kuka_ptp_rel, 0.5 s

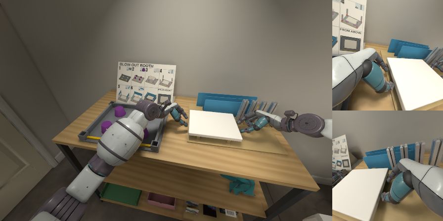R joints 77 91 -69 105 114 -15 27, 680 -488 56, 24 68 -69, 94 -33 0, 25, tips 22 26 153, 22 90 155, 9 54 93. L joints 72 12 -43 92 52 -59 46, 774 -203 57, -21 -70 -69, -96 29 0, 25, tips 21 -26 154, 22 -90 155, 9 -54 93. Torso joints 406. Base. Head -9 36. Camera 233 -13 533, 80 -12 -59, -15 -99 0

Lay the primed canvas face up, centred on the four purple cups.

R: PTP_REL {A1 -0.74, A2 -2.05, A3 -0.99, A4 0.39, A5 -8.39, A6 2.22, A7 7.40}
R: GRIP(25.3)
L: PTP_REL {A1 0.10, A2 -0.12, A3 -3.31, A4 -1.11, A5 -0.52, A6 3.00, A7 0.86}
L: GRIP(25.4)
